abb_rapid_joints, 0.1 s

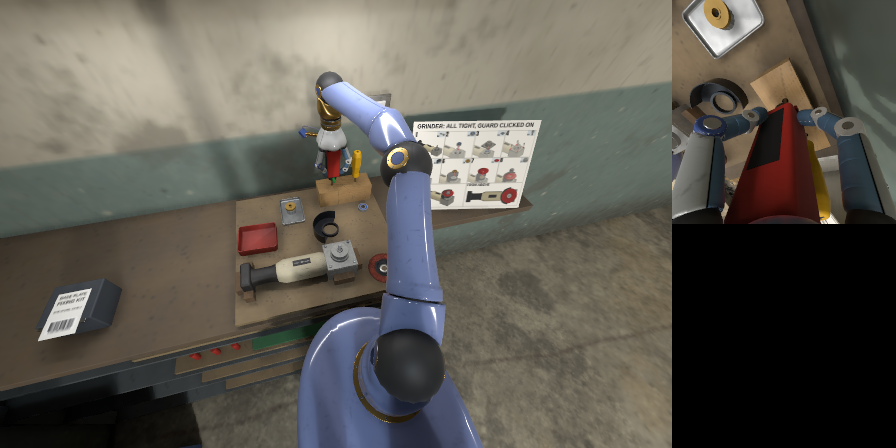R joints -156 -61 -119 49 -49 92 78, 657 -19 157, -4 0 -100, 50 -87 -2, 40, tips 0 -29 146, 21 13 145, -26 16 147. Torso joints 577. Base. Head -14 52. Camera 14 133 694, 60 -15 -78, -25 -97 0
MoveAbsJ [-156.4,-60.7,-119.1,49.2,-49.0,92.0,77.8], vmax, fine, tool0;
g_MoveTo 40.4;
Set_thumb [0.0,-29.5,145.8];
Set_index [20.7,13.2,145.0];
Set_middle [-26.0,16.2,146.8];
Set_torso [576.6];
Set_base [0.0,0.0,0.0];
Set_head [-14.3,51.6];

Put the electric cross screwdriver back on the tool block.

MoveAbsJ [-156.4,-60.6,-119.2,49.3,-49.0,92.1,77.8], vmax, fine, tool0;
g_MoveTo 42.4;
Set_thumb [0.0,-31.0,145.5];
Set_index [21.3,14.5,144.7];
Set_middle [-26.8,16.1,146.6];
Set_base [0.1,-0.1,0.0];
Set_head [-14.4,51.6];
